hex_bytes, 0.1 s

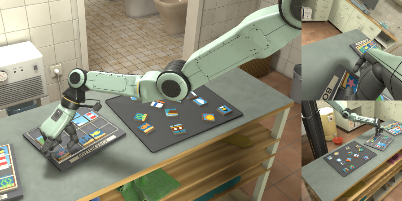R -275 860 916, 3 100 -4, -71 0 -71, 29, tips 21 23 129, 22 89 131, 8 53 78, -13 51 69. Base. Camera 891, 2 57 82, 100 -4 0

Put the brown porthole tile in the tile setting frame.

83A7767C77FD7FE835BCE80080080080080080080080081A8017FA811800800800
